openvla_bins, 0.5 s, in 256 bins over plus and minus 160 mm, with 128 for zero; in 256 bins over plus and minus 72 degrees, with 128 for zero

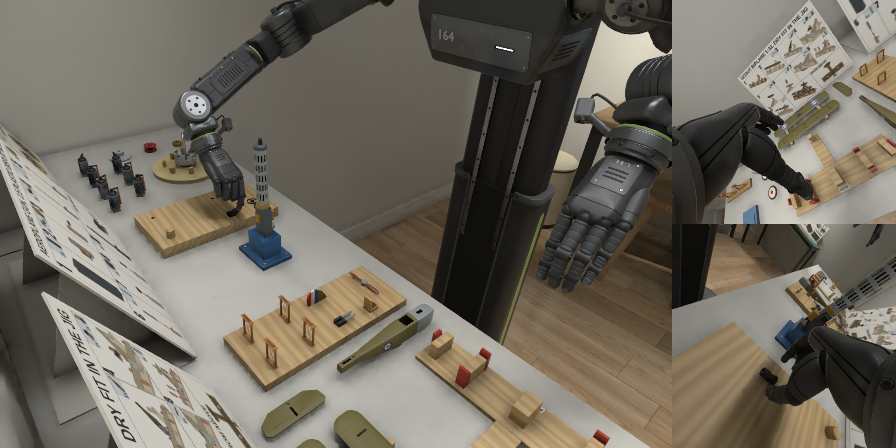R -224 -49 1024, -5 84 54, 72 41 -56, 24, tips 13 14 104, 13 65 105, 5 36 62, -8 34 55, -18 33 50. L 258 36 531, -4 84 55, 73 -35 59, 81, tips 13 10 103, 18 -89 104, 3 -90 105, -11 -90 102, -24 -88 86. Base. Camera 1384, 4 -84 -54

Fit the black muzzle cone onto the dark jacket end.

128 141 136 131 128 124 44 128 133 128 128 120 128 128 128 128 128 128 128 128 128 128 128 128 128 128 128 128 255 128 128 128 128 128 128 128 128 128 128 128 128 128 128 128 128 128 128
